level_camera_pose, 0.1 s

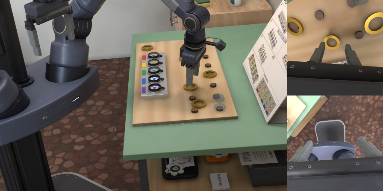R -281 450 1134, 0 100 0, -62 0 -78, 110. L 101 717 1387, -8 98 16, -44 11 -89, 48. Camera 1583, -5 49 87, 100 9 0
R430612534500600500438500422110 L525679597492598516456511411048

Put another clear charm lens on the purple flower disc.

L534679588491597521446512417048
